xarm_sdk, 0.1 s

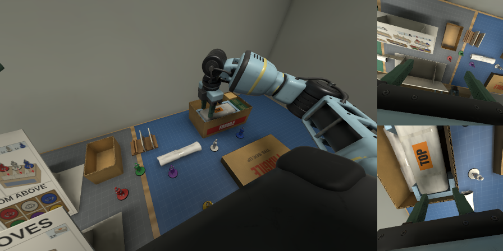R 546 -305 143, 5 -1 -100, -100 3 -5, 52. L 517 223 427, 0 0 -100, 0 -100 0, 110. Base. Head -26 46. Camera 181 -35 504, 63 -30 -72, -44 -90 0
right.set_servo_cartesian([545.6, -304.7, 142.9, -177.1, -0.7, -91.6])
right.set_gripper_position(400)
left.set_servo_cartesian([517.4, 222.8, 426.7, 180.0, -0.1, 0.0])
left.set_gripper_position(850)
base.move(0.0, 0.0, 0.0)
head.move(-25.9, 45.8)

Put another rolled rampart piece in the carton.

right.set_servo_cartesian([515.8, -263.5, 136.9, -178.2, -0.5, -91.1])
right.set_gripper_position(423)
left.set_servo_cartesian([517.5, 222.8, 426.6, 180.0, -0.1, 0.0])
